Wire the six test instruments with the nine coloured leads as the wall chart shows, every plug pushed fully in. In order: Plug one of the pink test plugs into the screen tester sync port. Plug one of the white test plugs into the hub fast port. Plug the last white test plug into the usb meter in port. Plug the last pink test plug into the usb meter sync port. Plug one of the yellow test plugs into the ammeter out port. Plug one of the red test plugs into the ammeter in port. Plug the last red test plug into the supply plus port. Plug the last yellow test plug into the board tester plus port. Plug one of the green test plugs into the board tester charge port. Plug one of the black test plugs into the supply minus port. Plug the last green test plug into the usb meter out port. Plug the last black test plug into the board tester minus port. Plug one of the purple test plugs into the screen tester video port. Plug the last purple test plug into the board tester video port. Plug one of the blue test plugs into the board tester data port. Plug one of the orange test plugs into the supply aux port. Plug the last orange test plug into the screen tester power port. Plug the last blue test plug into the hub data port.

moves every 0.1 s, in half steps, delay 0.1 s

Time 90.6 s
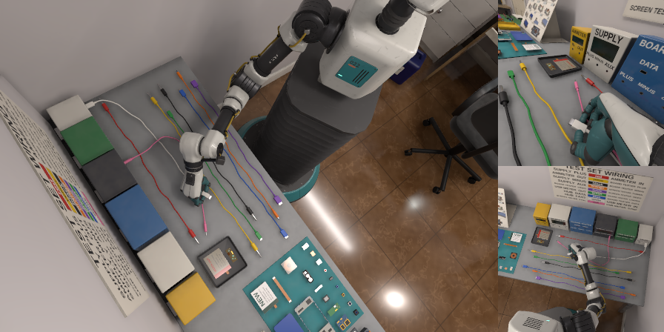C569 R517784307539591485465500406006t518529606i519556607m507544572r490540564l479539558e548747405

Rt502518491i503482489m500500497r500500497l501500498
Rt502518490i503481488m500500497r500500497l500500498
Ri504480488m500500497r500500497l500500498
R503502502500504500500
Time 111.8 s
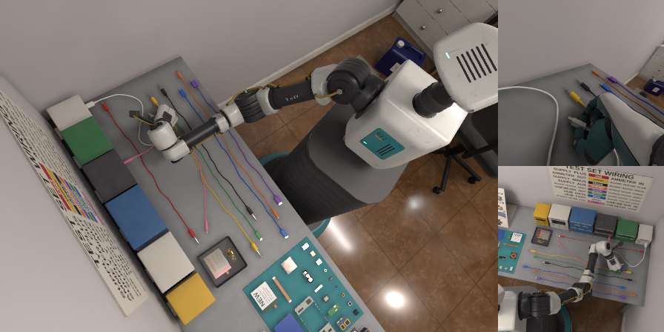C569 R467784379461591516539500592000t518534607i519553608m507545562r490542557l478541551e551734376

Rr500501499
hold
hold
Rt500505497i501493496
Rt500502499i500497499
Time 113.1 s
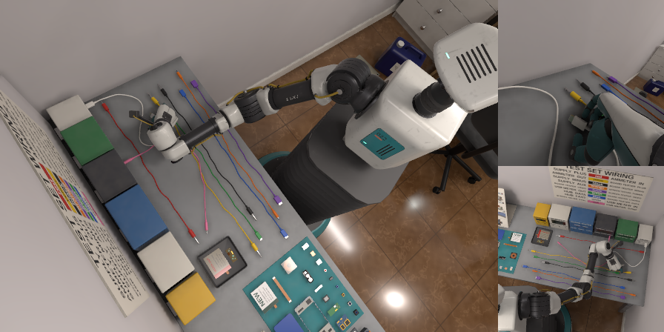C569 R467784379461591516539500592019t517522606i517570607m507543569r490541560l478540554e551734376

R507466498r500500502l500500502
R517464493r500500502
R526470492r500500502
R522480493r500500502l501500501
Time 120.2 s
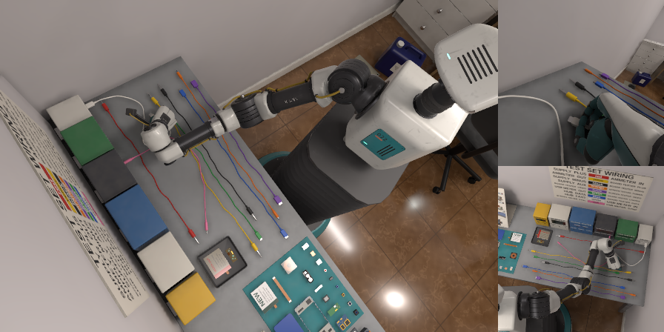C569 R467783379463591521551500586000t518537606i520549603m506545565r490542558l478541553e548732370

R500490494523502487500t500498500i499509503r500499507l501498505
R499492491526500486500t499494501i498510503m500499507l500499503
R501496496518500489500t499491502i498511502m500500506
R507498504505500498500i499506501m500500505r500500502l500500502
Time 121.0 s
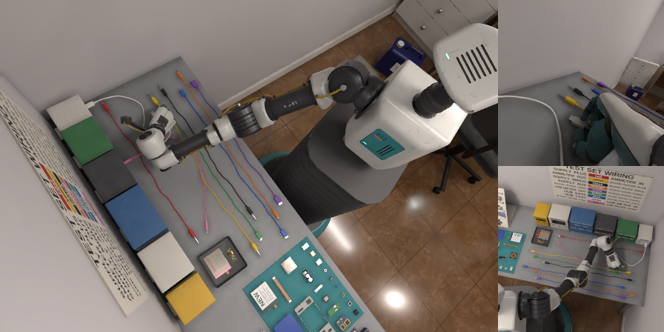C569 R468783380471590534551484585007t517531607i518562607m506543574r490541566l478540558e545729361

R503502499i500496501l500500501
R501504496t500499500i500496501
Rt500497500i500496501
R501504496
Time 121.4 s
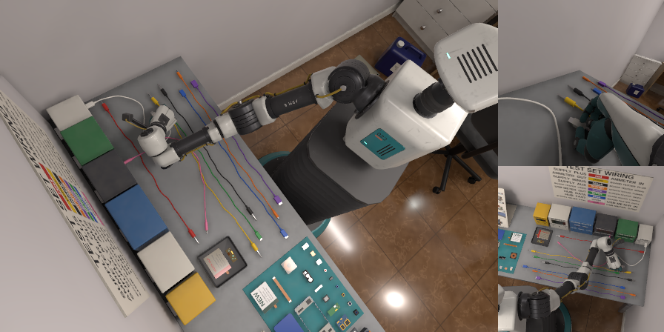C569 R468783381471590533551486585001t517535607i519557607m506543574r490541566l479539560e546730362

Ri500497502
Ri500497502
Ri500497501
Rt501503499i500500501
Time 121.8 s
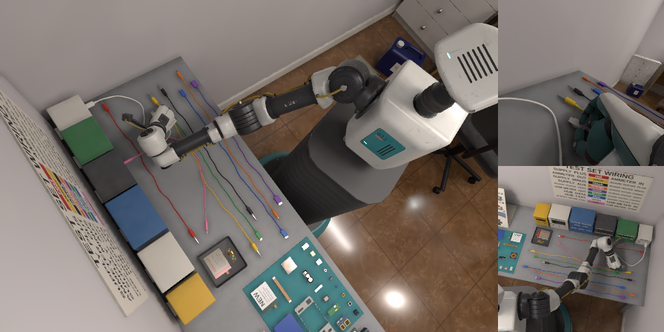C569 R468783381471590533551486585001t517532607i519553607m506543574r490541566l478539560e545730362

Rt501506498i501498499m500500498r500500498l501500498
Rt501509496i501495498m500500497r500500497l501500497
Rr500500498l501500498
R504496499502502501500t500503498i499500500m500500499
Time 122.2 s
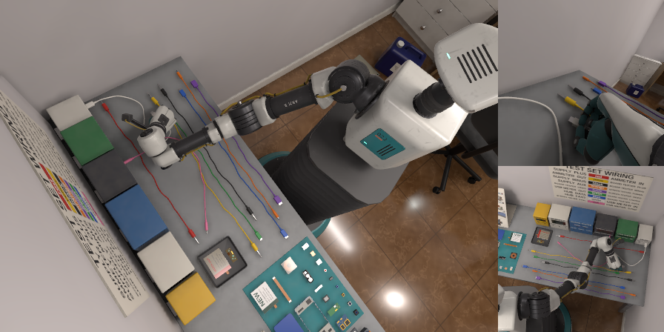C569 R468783381471590533551486585000t518536605i520551605m506543572r490541564l479539558e545730362

R506492500503504499500t500499500i499507502m500500502r500500502l500500502
R506492502503504497500t499496502i498511503
R506492502503504497500i498510503m500500502r500500502
R506494502503504499500m500500502l500500501
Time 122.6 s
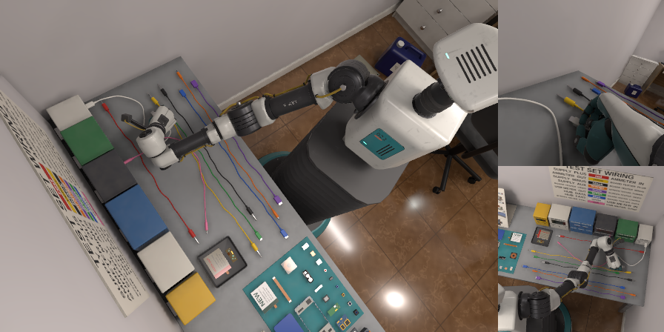C569 R468783381472590534553484584000t518536605i519556606m506543573r490540565l479539559e545729360

R507494504502506501500t500498500
R506496506
R508498507499504502500
R508498507497504501500
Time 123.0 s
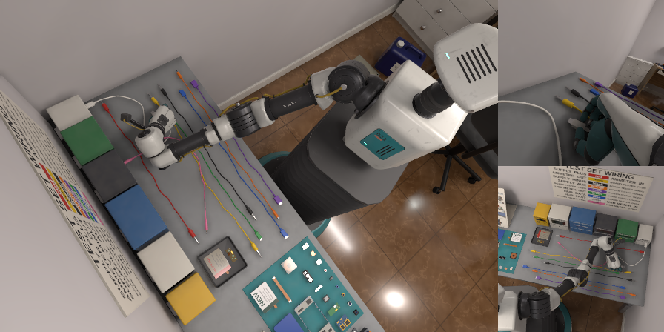C569 R469782382474589537555483582004t517533606i518561608m507543575r490540566l479539560e544728359

R508498507497502501500
R506498502494500504500
R503500499492500506500
R499500496489500507500
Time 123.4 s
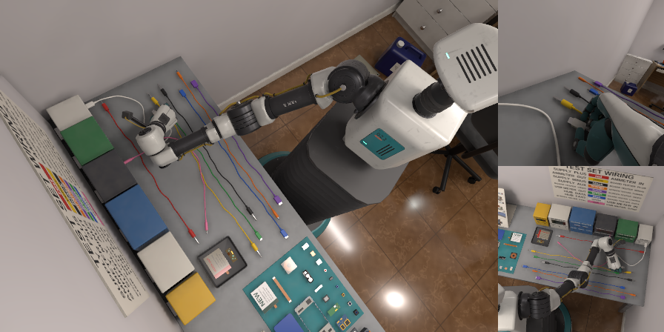C569 R469783382473590535557485581004t517533606i518561608m507543575r490541566l479539560e545729362

R498500495489500507500
R501502498491500508500
R503502499491500508500i500499499
R504502501492500506500
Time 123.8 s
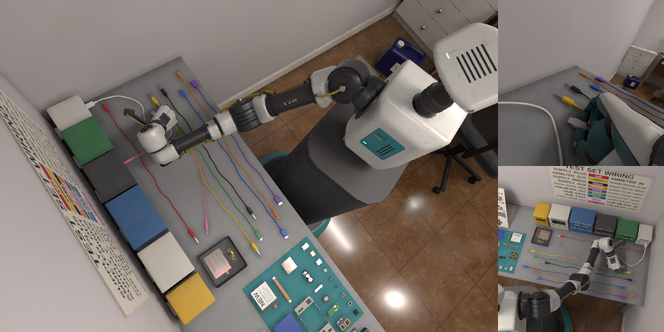C569 R469784381469591529557493582005t517532606i518562608m507543575r490541566l479539560e546730365

R504502501492500506500
Rt500501501
R504500501497500501500i500499500
hold
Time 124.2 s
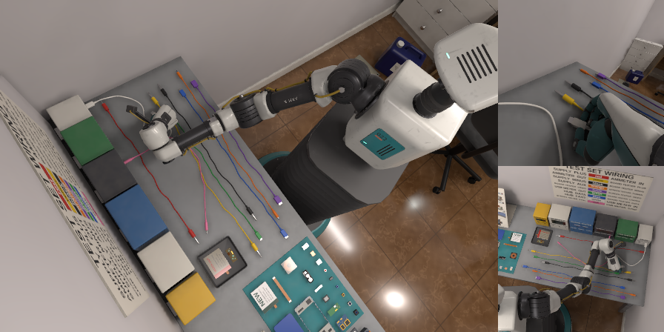C569 R469784381465590525557500582005t518532606i518561607m507543575r490540566l479539560e547731369

hold
R504502501
Rt500503499i500497499m500500499
R504504501t501510495i502491495m500500497r500500498l500500498
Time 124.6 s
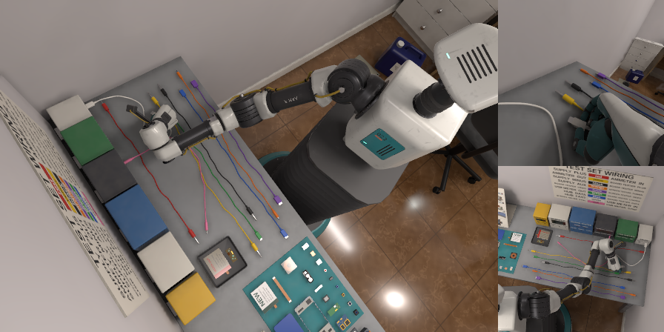C569 R469784381465591524557500582004t518533607i518561608m507543575r490540566l479539560e547731369

Rt502516491i503485491r500500497
Rt502518490i503483490m500500497l501500497
R502502501m500500497r500500497
Rm500500497r500500497l501501497
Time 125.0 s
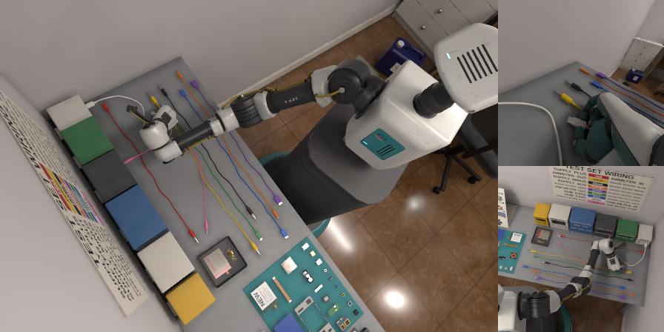C569 R469784381465591524557500582003t518534606i521561607m507543571r490540563l479539557e547731369

Rm500500497
Rm500500497r500500497l500500498
Rm500500497l500500498
Rm500500497r499501497l500500498
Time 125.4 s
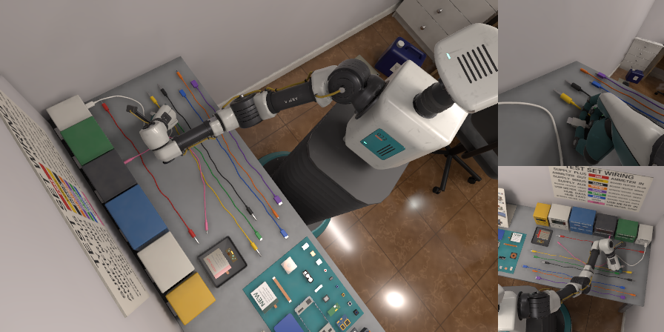C569 R469784381465591524557500582002t518534606i521561607m507543567r491540559l479540554e547731369

R500482500
R492450497m500501498l500501498
R482420496500494500500t501516491i500484491m500501498r500501499
R479412493500482500500t500511494i499488494m500501498r500501498
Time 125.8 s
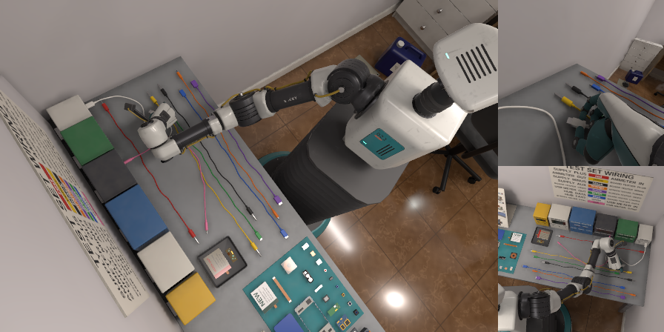C569 R467779381465591524557500582003t518535606i521561608m507544564r490541557l479541552e546731370

R479430493500472500500t500508497i498492496m500501498l500501499
R481460494500466500500t501508496i500491495r500501499
R482484496500462500500
R483496494499460502500r500501500
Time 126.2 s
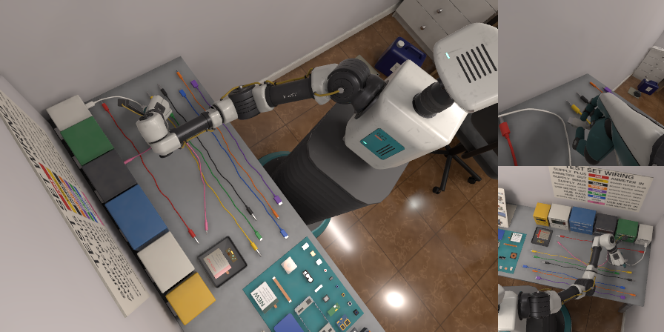C569 R462768379462591517540500592004t517534606i518561608m507545562r490542556l478542551e545729375

R485496495499460502500
R484496497499460502500
R484496497500460500500
R482496496500460500500
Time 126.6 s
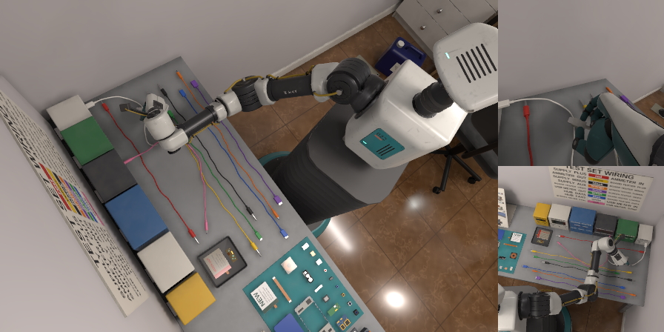C569 R459768378458591505514500599004t517534606i518561608m507545562r490543556l478542551e548730384

R483496494500460500500
R483496494499460502500
R485496495499460502500
R482496496500460500500
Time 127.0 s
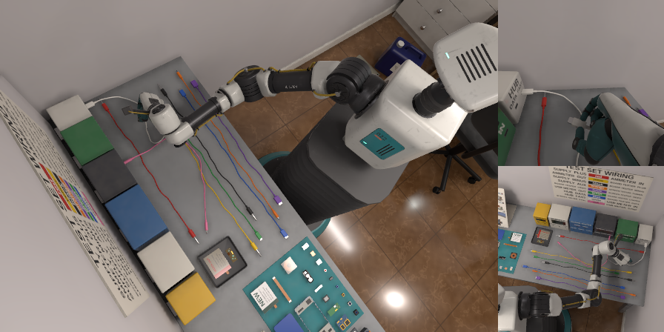C569 R455768377458591494486500599004t517534606i518561608m507545562r490543556l478542551e549728392

R482498496500460500500
R481500494500460500500t500510495i502490495m500500501
R481502494499460502500t500509495
R479502493499460502500t500508496i501491496
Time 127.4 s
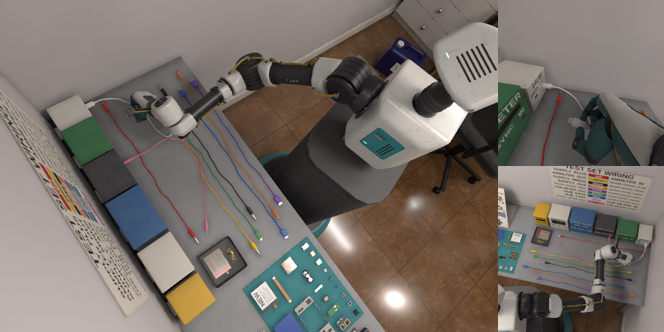C569 R451769375462591483459500591004t517534606i518561608m507545562r490543556l478542551e550724401

R479504493500460500500t501510495i502490494
R477504494500460500500t501512494i502488493
R482502496500470500500t502514493i503486492
R491498497497484501500t502516491i503485491
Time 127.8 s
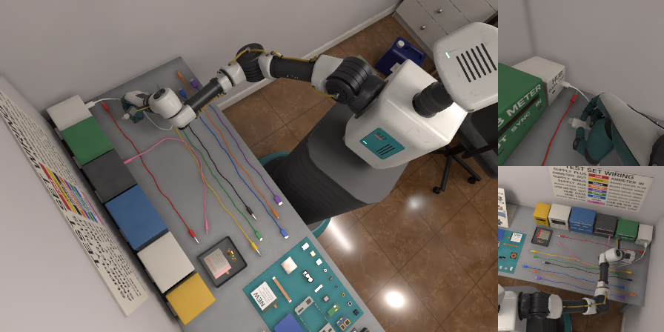C569 R446770374468591473436500577004t517534606i518561608m507545563r490543556l478542551e550719406

R499496497t502515492
Rt501510495i500490494m500500499
Rt501508496i498492495
hold
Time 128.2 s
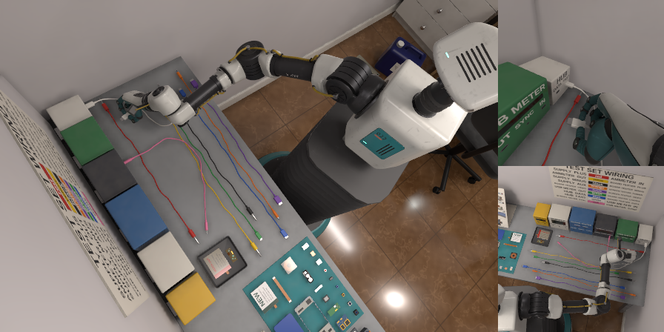C569 R445771373468590471433500574003t516535606i520561608m507545562r490543556l478542551e549718407

hold
hold
hold
R482502492502510501500
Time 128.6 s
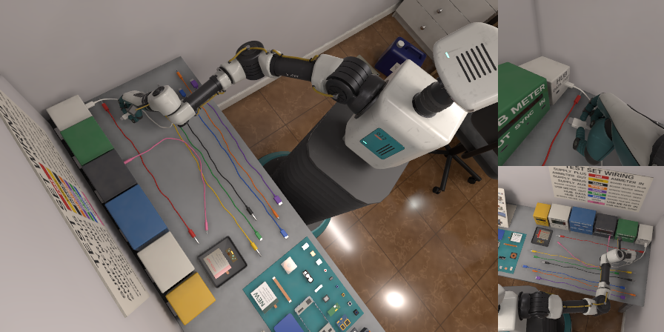C569 R445771373468590471433500574004t516534606i518561608m507545562r490543556l478542551e549718407

R462508481502520501500
R454514467501524498500i502490495m500500501
R457514466503520499500t502511494i502489494
R462512468502512501500t502513493i502487493
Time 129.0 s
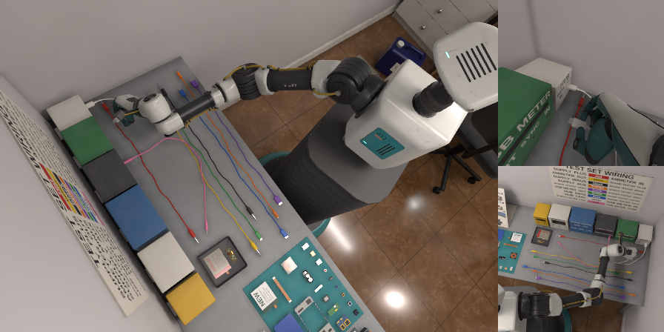C569 R438773370466591475443501582003t516534606i519561608m507545562r490543556l478542551e547725392

R469508474502506501500t502515492i502486491
R477502481t502516491i502484490
R484496486t503518490i502483489
R491496489t502516491i500484490
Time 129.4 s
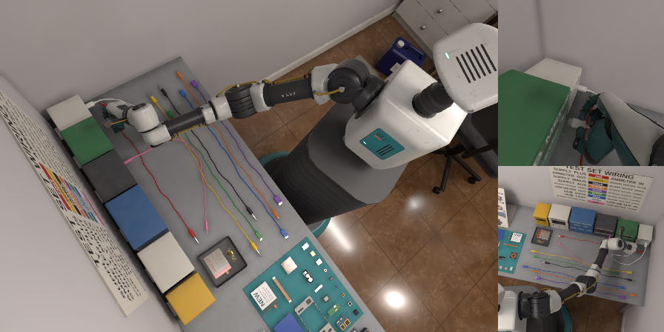C569 R431775365465591478446500584003t517535606i521561608m507545563r490543556l478542551e542725374

R492494491t502511494i500488493m500500499
R498494493t503508496i501491495
R502496494
R501496492499498502500t503509495
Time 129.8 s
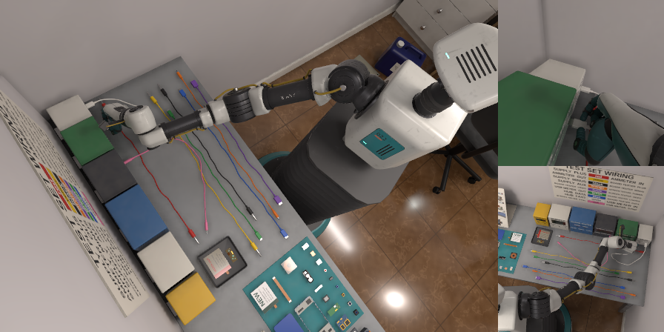C569 R430775364465591478446500584004t516534606i518561608m507545562r490543556l478542551e540724369

R498496493499494502500t502511494i502489494m500500501
R498496495t502513493i502487493
Rt503515492i503486492
Rt503517491i503484491
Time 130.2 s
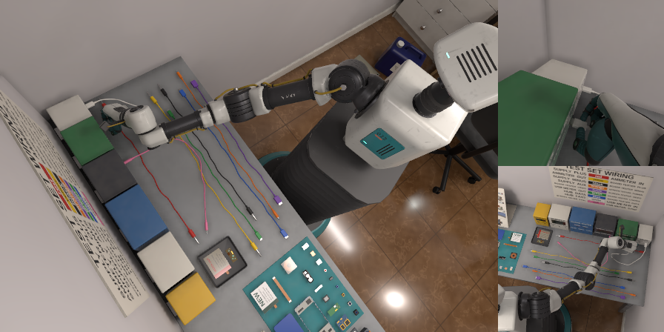C569 R429775363465591477444499583004t516534606i518561608m507545563r490543556l478542551e540724369

Rt503518490i502483489
Ri499483489
hold
hold
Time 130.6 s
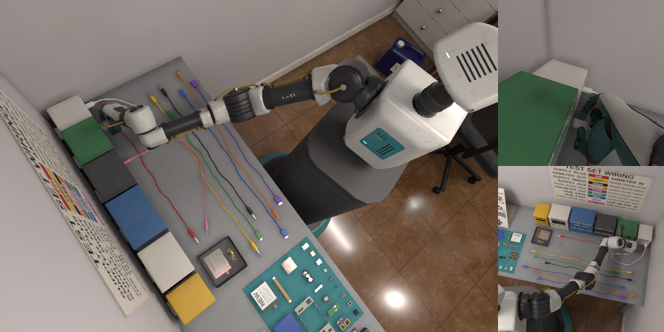C569 R429775363465591477444499583003t515535606i520561608m507545563r490543556l478542551e540724369

hold
hold
R503496492500496500500
R502494488500494500500
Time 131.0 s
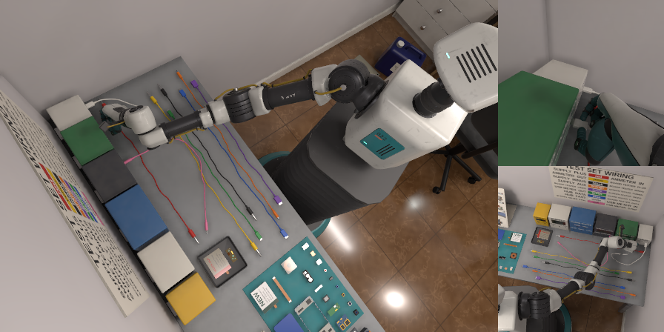C569 R429775363465591477444499583003t514535606i518561608m507545563r490543556l478542551e540724369

R497494490498492499500
R494494492
R496494488
R499494483
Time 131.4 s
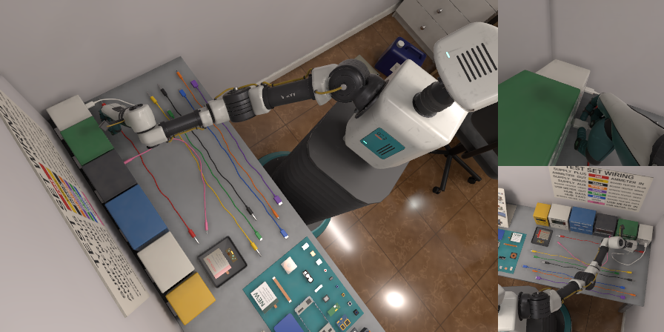C569 R429775363466591475441500581003t514535606i518561608m507545563r490543556l478542551e540723369

R496494486
R493494489t506517490
R494494487
R497494484
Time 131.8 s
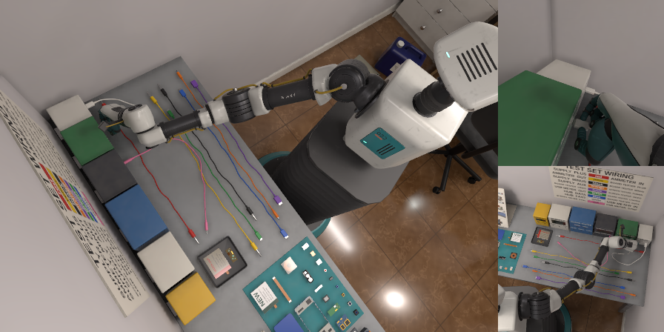C569 R428775362466591476441500581003t514535605i518561608m507545563r490543556l478542551e539723368

hold
hold
hold
hold
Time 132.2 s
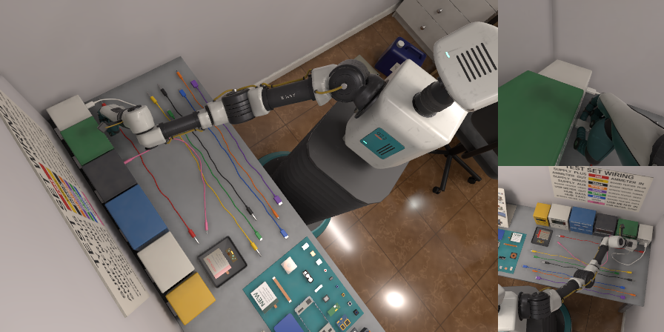C569 R428775362466591476441500581003t516535605i518562609m507545563r490543556l478542551e539722367

hold
R502496494t504513494i503485492
R503496499500498500500t501505498i501495498
R503496499t499499500i499501500
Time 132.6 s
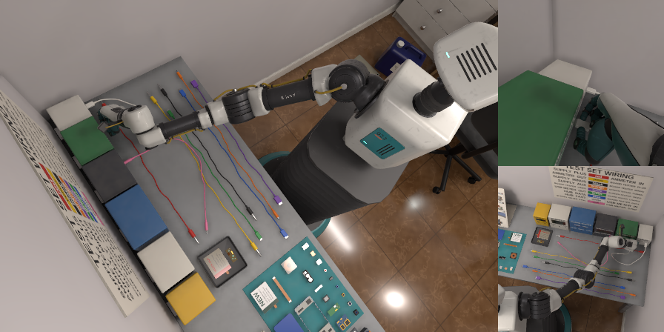C569 R428775362466591475441500581003t516535606i519561609m507545563r490543556l478542551e539722367

Rt499496502i499503500
Rt500495501i499504500
R506498500
R514504509t501499499m500499502r500499501l500499501
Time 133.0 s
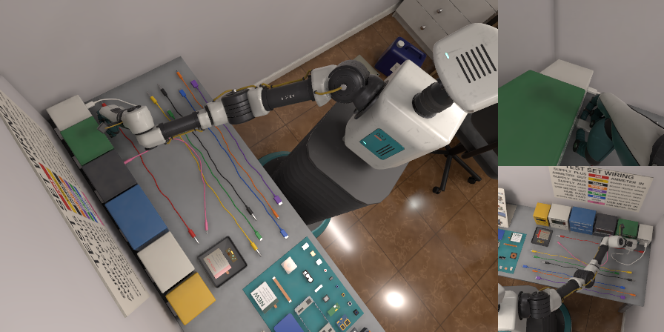C569 R428775361467591475440500580009t515531607i518565609m507545563r490543556l478542551e539722367

R518508515t501499499i500500499m500499505r500499502
R516506514t501499500m500500506r500498506l500499504
Rt501499500m500500506r500499505l501499503
Rm500500506l501499506
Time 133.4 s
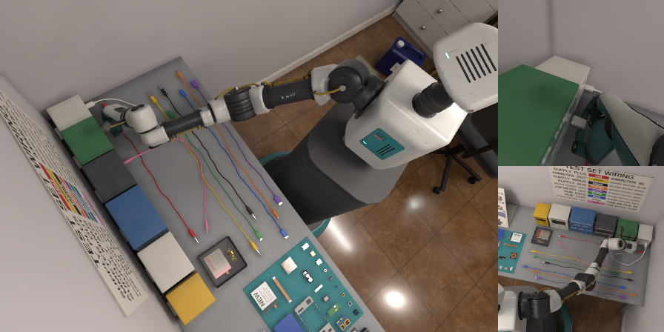C569 R430777363467591475440500580010t516530606i517565608m507544568r490541560l478540553e541724371

Rt501504500i501495500m500499505r500499505l501499506
hold
Ri501495500
Ri499500500
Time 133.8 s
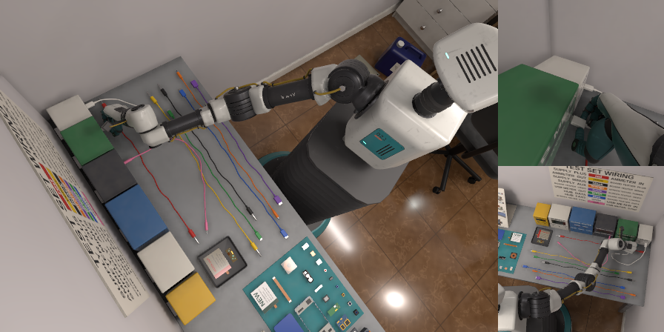C569 R430777363467591475440500580005t517533606i518562608m507543574r490540565l479539560e541725371

Rt501504498i501494497m500500499r500501499l500500499
Rt501511494i502488493m500500497r500500497l500500497
Rt502516491i504483490
R502490501t502515492i503485491m500500497r500500497l501500497
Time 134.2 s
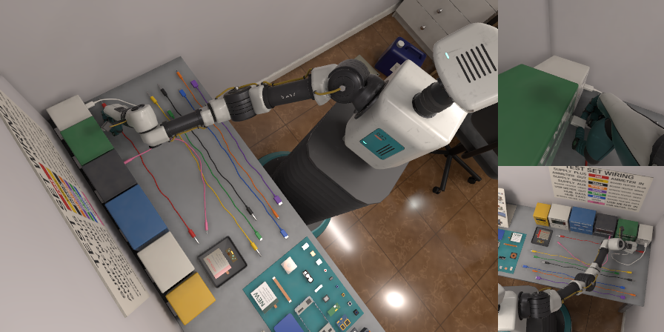C569 R430777364467591475440500580002t518534605i518560607m507543572r490540564l479539558e541725371

R503486499t502516492i503483491m500500497r500500497
Rm500500497r500500497l501501498
R501490496t502516491i503483490m500500497r500500497l500500498
R500492494i502482489m500500497l500500498
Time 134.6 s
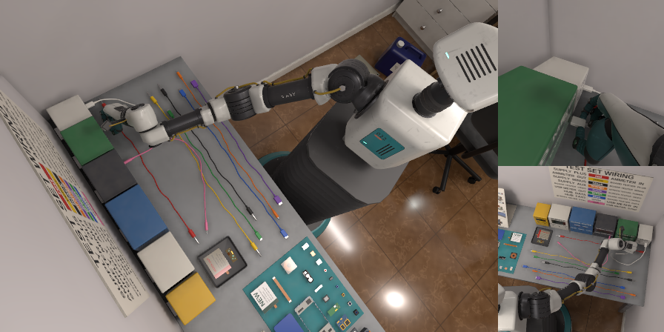C569 R430776364467591476440500580001t518535606i520559608m507544568r491540560l479540555e541724371

R499492489t503517490m500500497r500501497l500500498
R500492487
R501492485m500501497l500501498
R498492489
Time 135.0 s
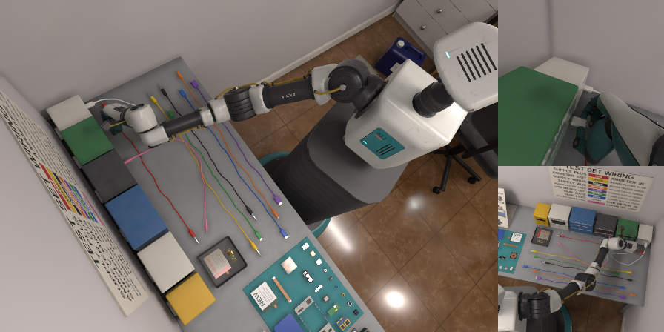C569 R430776363467591476441500581001t517535605i519560608m507544565r491541557l479540553e541724371

R492492491r499501499
R494492487
R498492482t503516491r499501499l500501499
R497492484
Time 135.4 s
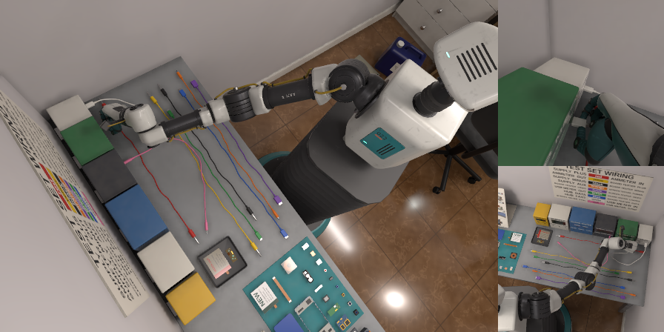C569 R429776363467591476441500581001t516536605i519560608m507545563r490542556l478541552e540723369

R494492487
R495494484
R498494480
R496494482
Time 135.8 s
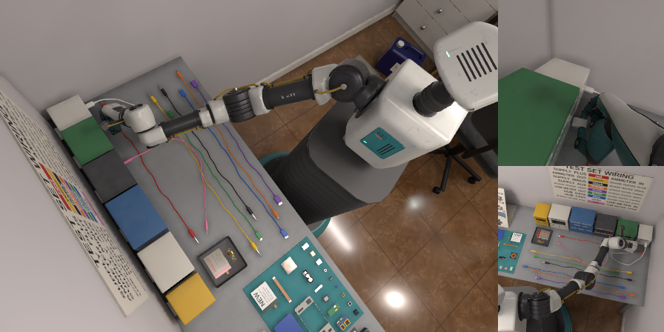C569 R429776363467591476441500581001t515536604i519560608m507545563r490542556l478542551e540723369

R493492485
R494492481
R497492478
R496494480
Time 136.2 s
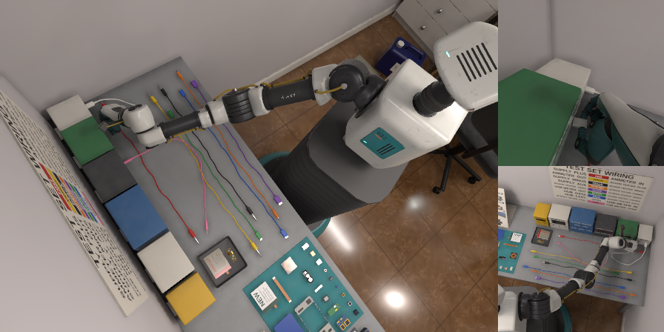C569 R428776363467591476441500581001t514536604i519560608m507545563r490542556l478542551e539722367

R495494484
hold
hold
R499494491r500501500
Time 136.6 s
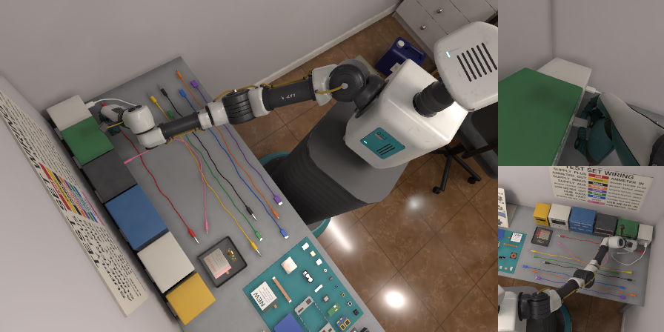C569 R428776362467591476441500581001t515536605i519560608m507545563r490542556l478542551e539722366

R501496496t505511495i502487493m500500502r500500501l500499501
R501496496t503501500i500498498m500499507r500499504l501498505
Rt502494503i498505500m500498508r500498508
R500494494t502493502i497506500m500500506r500499505l501499507
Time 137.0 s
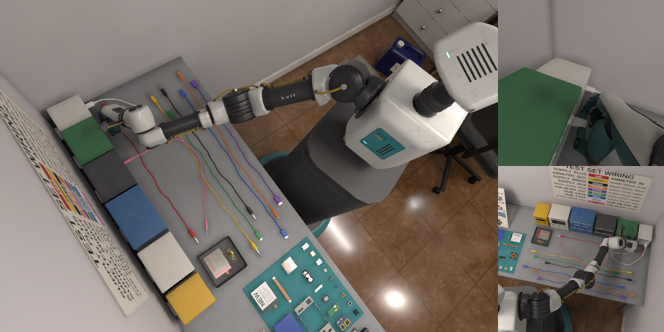C569 R428776363467591475441500580002t516534605i520561608m507544567r490541559l478540554e539723368

Rt502493501i498506500m499500505
Rt501497500i499503500r500500502l500499502
Ri500501500m500500503l500500501
R506496502t500501500i500499500r500500502
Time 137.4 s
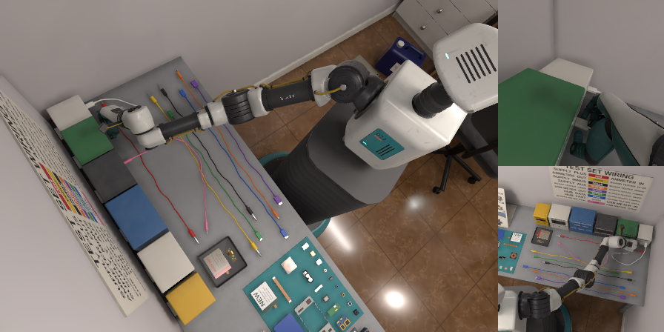C569 R428776362467591475440500580012t518527607i517567608m506543573r490540564l478539559e539722367

Rr500500502
Rm500501501
hold
R508492503
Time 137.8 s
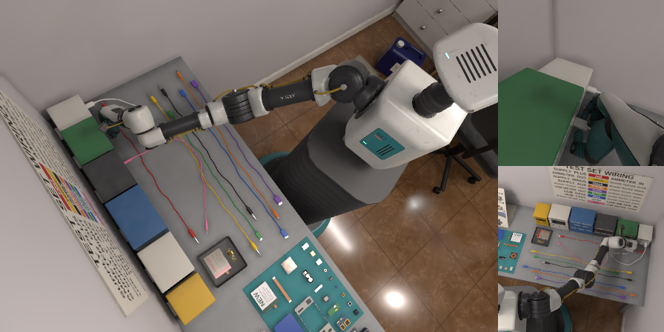C569 R428776362467591475440500580011t518528607i517566608m506544574r490540566l478539559e539722367

R521478507
R536460512
R554454504499496502500
R568462485500488500500
